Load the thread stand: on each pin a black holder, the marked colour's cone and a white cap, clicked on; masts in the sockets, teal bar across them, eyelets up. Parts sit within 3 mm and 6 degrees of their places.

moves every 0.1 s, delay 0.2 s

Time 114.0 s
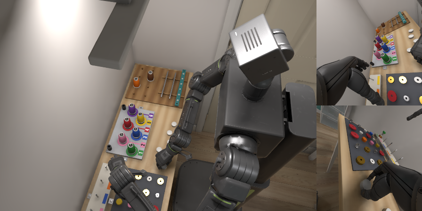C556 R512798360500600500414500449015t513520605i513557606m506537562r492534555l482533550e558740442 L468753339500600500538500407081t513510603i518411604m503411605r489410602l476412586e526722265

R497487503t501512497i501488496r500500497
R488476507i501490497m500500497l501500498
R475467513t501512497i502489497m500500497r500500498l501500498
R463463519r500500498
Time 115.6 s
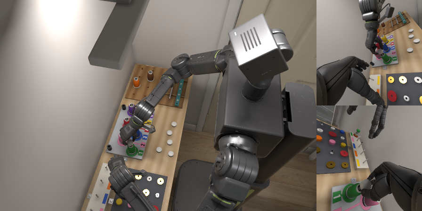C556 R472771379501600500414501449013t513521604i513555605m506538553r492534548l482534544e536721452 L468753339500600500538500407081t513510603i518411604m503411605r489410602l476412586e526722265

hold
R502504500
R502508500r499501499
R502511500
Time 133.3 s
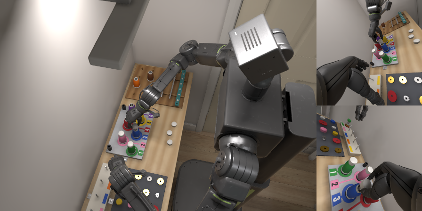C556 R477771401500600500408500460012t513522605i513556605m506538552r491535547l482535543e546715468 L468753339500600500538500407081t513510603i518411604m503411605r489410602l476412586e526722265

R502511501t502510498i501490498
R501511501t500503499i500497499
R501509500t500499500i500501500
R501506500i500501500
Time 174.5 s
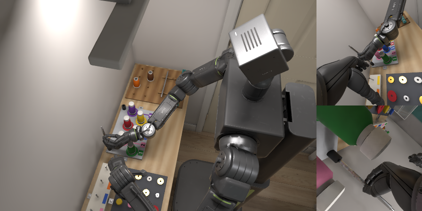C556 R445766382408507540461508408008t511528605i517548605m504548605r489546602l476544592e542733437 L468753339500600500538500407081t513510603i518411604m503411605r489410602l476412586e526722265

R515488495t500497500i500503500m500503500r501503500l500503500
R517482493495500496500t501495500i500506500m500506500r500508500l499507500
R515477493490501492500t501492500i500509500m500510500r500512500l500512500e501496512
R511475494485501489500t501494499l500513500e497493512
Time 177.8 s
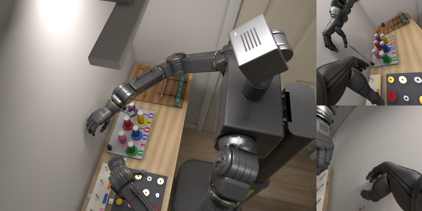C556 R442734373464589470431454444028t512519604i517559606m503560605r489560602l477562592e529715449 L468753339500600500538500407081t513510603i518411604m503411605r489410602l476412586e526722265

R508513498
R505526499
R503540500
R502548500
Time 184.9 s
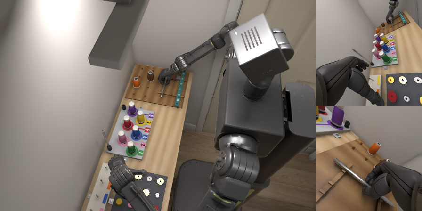C556 R516796487499600495403500523014t513526604i517551605m504553605r489553602l477554592e594702486 L468753340500600500538500407081t513510603i518411604m503411605r489410602l476412586e526722265

Ri500496500m500495500r500494500l500494500
Rt500499500i500496500m500495500r500494500l500494500
Ri500495500m500495500r501499499
Rt500504499i500497500m500500499r501497499l500496499
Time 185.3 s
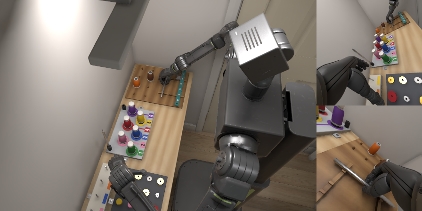C556 R516796487499600495403500523007t513528605i518547605m504547605r489546603l476547592e594702486 L469753340500600500538500407081t513510603i518411604m503411605r489410602l476412586e526722265

Rt500509498i500499499m500500499
Rr500499499
Rr500499499
Rr500498499l501500500
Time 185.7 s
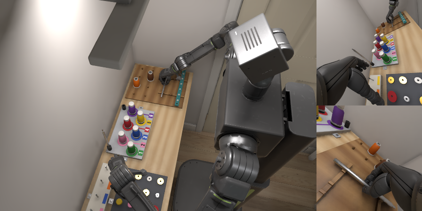C556 R516796487499600495403500523005t513528605i518545606m504546605r489545603l476542592e594702486 L468753340500600500538500407081t513510603i518411604m503411605r489410602l476412586e526722265

Rr500499500
hold
hold
R501488499
R500475498r500498499
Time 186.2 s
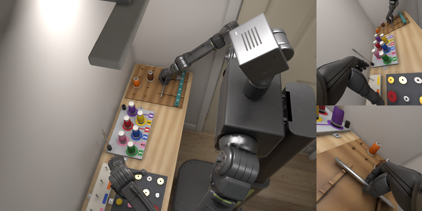C556 R516796487499600495403500523005t513528605i518546605m504546605r489546603l477543592e594702486 L469753340500600500538500407081t513510603i518411604m503411605r489410602l476412586e526722265

R499457496
R498445492501499500500t500505499i500496499m500498499
R497448488507494501500
R496458485513490502500
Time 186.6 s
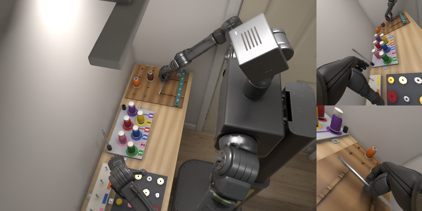C556 R515787487499600495403500523004t513530604i518547605m504546605r489545602l477543592e595697487 L468753340500600500538500407081t513510603i518411604m503411605r489410602l476412586e526722265

R495467483517487503500
R495471481519485504500
R494473479519485504500
R493474477519485504500
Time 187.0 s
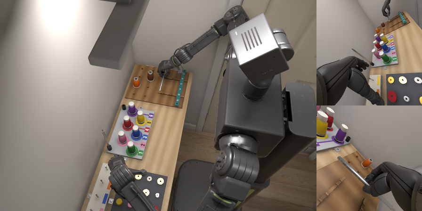C556 R513773483497599510401496512004t513529605i518546605m503546605r489545602l477543592e596685490 L468753340500600500538500407081t513510603i518411604m503411605r489410602l476412586e526722265

R493475476519485504500
R493476476520485504500
R493477477520485503500
R493478477520485503500
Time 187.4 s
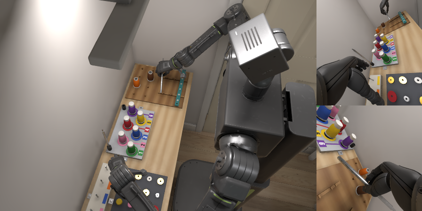C556 R510764476489594531401491492004t513529605i518546605m503545605r489545602l477543592e596683491 L468753340500600500538500407081t513510603i518411604m503411605r489410602l476412586e526722265

R492479478520485503500
R492481478519485504500
R490482479519486504500
R489483480519486504500
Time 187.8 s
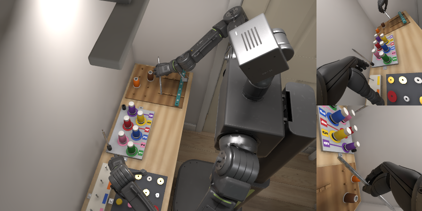C556 R507756469478584550404492472004t513529605i518546605m503545605r489545602l477543592e596686490 L468753340500600500538500407081t513510603i518411604m503411605r489410602l476412586e526722265

R487484481520485504500
R485486481520485504500e492521495
R480487479519485506500
R474487478518485508500
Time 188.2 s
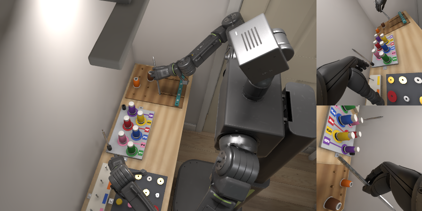C556 R503750463465570562411496455004t513529605i518546605m503545605r489545602l477543592e595692489 L468753340500600500538500407081t513510603i518411604m503411605r489410602l476412586e526722265

R467489477516485510500
R461492477516485512500
R456495478515485513500
R453499479515484513500
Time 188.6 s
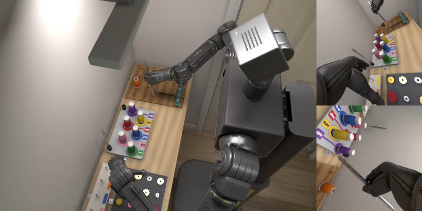C556 R492746456448552568420499439004t513530605i518546605m504545605r489545602l477543592e591702486 L468753340500600500538500407081t513510603i518411604m503411605r489410602l476412586e526722265

R451500480515484513500
R450502481515484513500
R453504483515485513500i499497499
R458509484514485512500i500499500l500501500
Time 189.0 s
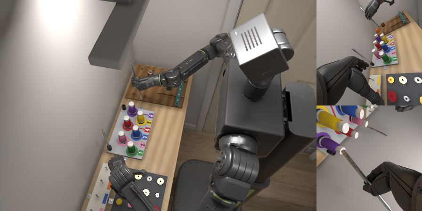C556 R475745449430530564433501426000t513533604i518544605m504544604r489544602l477543592e583714480 L468753339500600500538500407081t513510603i518411604m503411605r489410602l476412586e526722265

R467526488511489509500
R477542491506493505500e490535465
R488548495t500500501i500499501m500500501r500498500e497533465
R496543498t500503501i500498500m500497501e502527469
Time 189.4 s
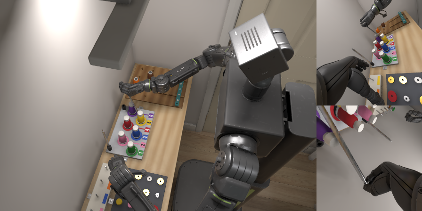C556 R460749444418511556444505417000t513533604i518543605m504544604r489544602l477543592e575724472 L468753339500600500538500407081t513510603i518411604m503411605r489410602l476412586e526722265

R501528500e503517480
R502514500t500502499i500497499m500499500
R502505500500500500500t500505498i500498499m500499499
R501501500
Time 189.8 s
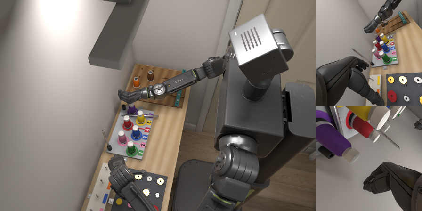C556 R458762443417509555446506416000t512533605i518541605m504542605r489542602l477543592e575734461 L468753339500600500538500407081t513510603i518411604m503411605r489410602l476412586e526722265

Rt501507498m500498499
Rm500499500
Rm500499500
hold
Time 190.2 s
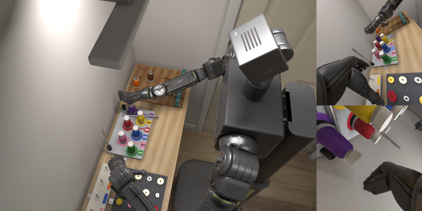C556 R458762442417509555446506416000t512534605i518540605m503542605r489542602l477543592e575734460 L468753339500600500538500407081t513510603i518411604m503411605r489410602l476412586e526722265

hold
hold
Rt501505499
hold
hold
Rt501504498i500501500
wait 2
Rt501506498i500499500
hold
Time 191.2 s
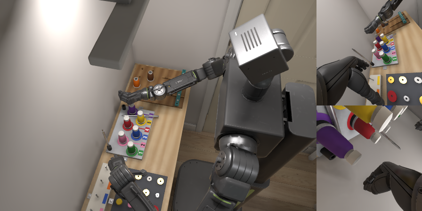C556 R458762442417509555446506416000t512533605i518540605m503541605r489542602l477543592e575734460 L468753339500600500538500407081t513510603i518411604m503411605r489410602l476412586e526722265

R505498500498499498500t501503499i500503500m500502500r500503500l499503501
R511496499496498495500t500494500i501510501m500509500r500508500l499508501
R521493499493496490500t500487500i500514500m500514500r500515501l499513500
R529492498491495486500t500487500i501516500r501511500l500513500
R535492499489494482500i500509498m500509500r500509500l501509499
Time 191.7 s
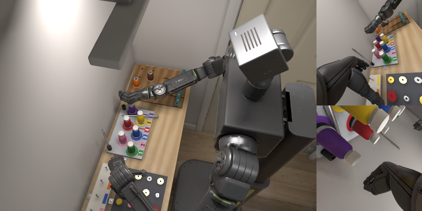C556 R459762442416512554447505416000t512533604i518543606m503544605r489545602l476546592e576733463 L468753339500600500538500407081t513510603i518411604m503411605r489410602l476412586e526722265

R538492498488493481500i500506499
R538494498487493480500t501499501i499502500r500502500
R537496497487493480500t501500500l500501500
R533499495488493479500
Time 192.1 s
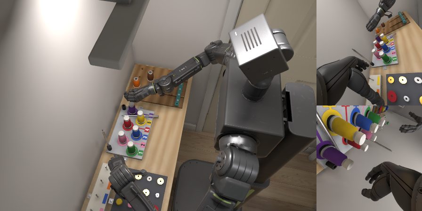C556 R470760441417533545453504412023t512521604i518556605m503557605r489558602l477559592e578719477 L468753339500600500538500407081t513510603i518411604m503411605r489410602l476412586e526722265

R530502494490492479500
R527504494492492478500
R525506494493492477500
R523508493493492477500
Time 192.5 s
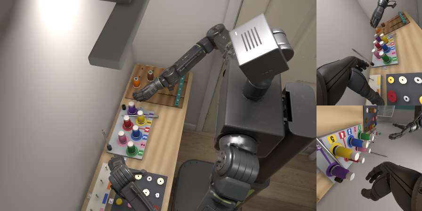C556 R481760439425557532461502408024t513521604i518558606m503558605r490558602l477560592e578704486 L469753339500600500538500407081t513510603i518411604m503411605r489410602l476412586e526722265

R521510492494492477500
R520512491494492477500
R520513491494492477500
R519513492495492477500e462467496
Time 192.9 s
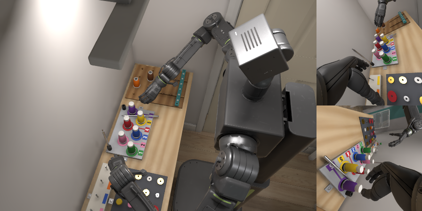C556 R490764436440577521471503404024t513521604i518558606m503558605r490558602l477560592e572691489 L468753339500600500538500407081t513510603i518411604m503411605r489410602l476412586e526722265

R518513493496492478500e470483494
R516514493495492478500e480499494
R516516491494491477500
R513522491494491477500
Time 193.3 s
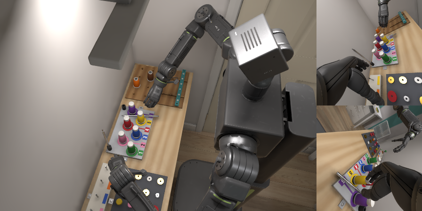C556 R497769433461592511481504402024t513521604i518558606m503558605r490558602l477560592e562682489 L468753339500600500538500407081t513510603i518411604m503411605r489410602l476412586e526722265

R510529492495491478500
R505532494497493481500
R501530497498495485500
R499521499499497491500
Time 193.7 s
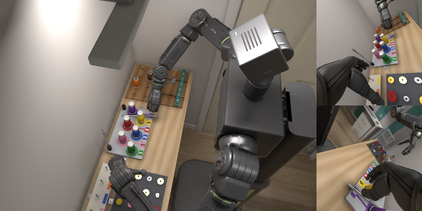C556 R502777431486599502492501400024t513521604i518558606m503558605r490558602l477560592e555687485 L469753340500600500538500407081t513510603i518411604m503411605r489410602l476412586e526722265

R500511500
hold
hold
hold
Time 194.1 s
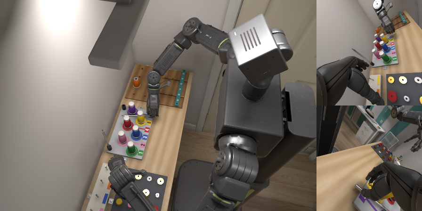C556 R502786430500600500497500400024t513521604i518558606m503558605r490558602l477560592e549694481 L468753339500600500538500407081t513510603i518411604m503411605r489410602l476412586e526722265

hold
R500508499
R500517498t500502501i500496500m500498501r500497500l500497500e492510492
R500523498t500501500i500498499m500501500r500496500l500496500
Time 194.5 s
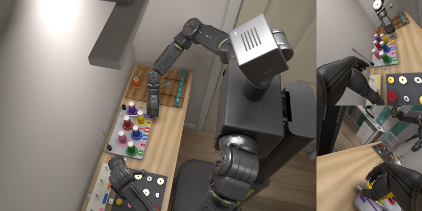C556 R502786430500600500497500400024t513521604i518558606m503558605r490558602l477560592e549694481 L468753339500600500538500407081t513510603i518411604m503411605r489410602l476412586e526722265

R500523499t500504499i500497499m500499500
R501518499t500501500i500499500m500499500
R501512500t500504499i500498500m500498500
R501506500i500498500
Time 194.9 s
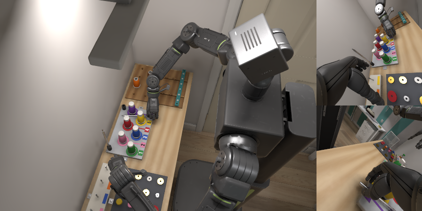C556 R502793430500600500497500400020t513524604i518555605m503557605r490554602l477556592e547698478 L468753339500600500538500407081t513510603i518411604m503411605r489410602l476412586e526722265

Rt500501500i500499500m500498500
Rt500501500m500499500
Rt500502500i500499500r500495500l500495500
Rt500502501i500496500m500496500
Rt500502501m500495500r500495500l500495500
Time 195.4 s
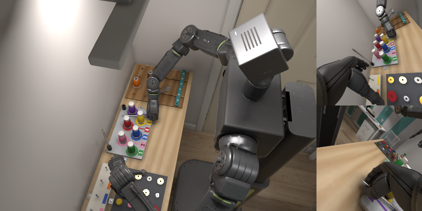C556 R502796430500600500497500400016t513526604i518553605m503555605r490554602l477556592e547700477 L468753339500600500538500407081t513510603i518411604m503411605r489410602l476412586e526722265

Rt500503501i500496500m500495500r500495500l500495500
Rt500504500i500496500m500495500r500495500l500495500
Rt500506500i500496500m500495500r500495500l500495500
R501500500t500501499i500495500m500495500r500500499l500496500
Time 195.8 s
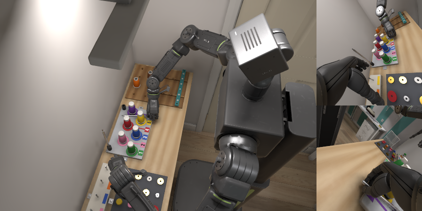C556 R502796430500600500497500400010t513528605i518550605m503550605r490549602l477550592e547700477 L468753339500600500538500407081t513510603i518411604m503411605r489410602l476412586e526722265

Rt500504499i500499500m500499500r500498499
Rt500508497i500498499
Rm500500499r500499500
hold
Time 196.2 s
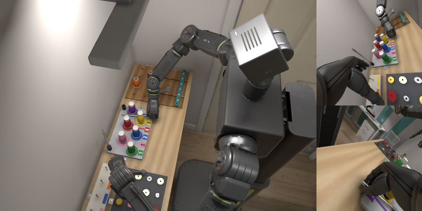C556 R502796430500600500497500400007t513527605i518547606m503547606r489547602l476545592e547700477 L468753339500600500538500407081t513510603i518411604m503411605r489410602l476412586e526722265

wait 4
R501500500
hold
hold
R509500500
R517500500
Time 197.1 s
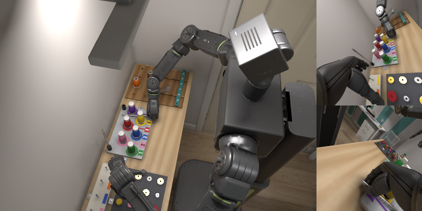C556 R502796430500600500497500400006t513529605i518548605m503548605r489547602l476544592e547700477 L468753339500600500538500407081t513510603i518411604m503411605r489410602l476412586e526722265

R525500499
R529500499
R530500499t501506499i500497499m500498499
R530500498e511494508
